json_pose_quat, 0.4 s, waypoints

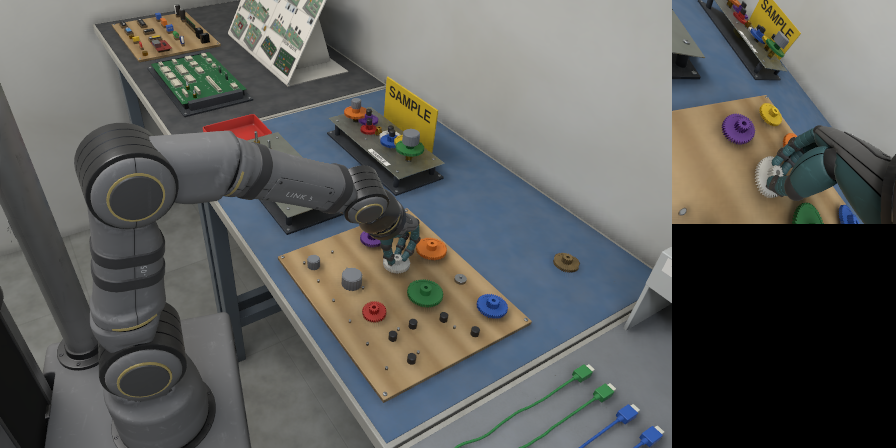R 464 137 25, 0 0 -100, 89 45 0, 11, tips 13 28 105, 20 51 105, 5 51 105. Base. Camera 179 -505 669, 20 74 -64, 97 -25 1
{"arm": {"position": [0.464, 0.137, 0.025], "rotation": [0.001, 0.523, 0.852, 0.000], "gripper": 0.011, "thumb": [0.013, 0.028, 0.105], "index": [0.020, 0.051, 0.105], "middle": [0.005, 0.051, 0.105]}, "base": [0.000, 0.000, 0.000]}

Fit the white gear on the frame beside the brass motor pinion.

{"arm": {"position": [0.463, 0.137, 0.024], "gripper": 0.000, "thumb": [0.013, 0.036, 0.103], "index": [0.020, 0.049, 0.105], "middle": [0.005, 0.047, 0.104]}}
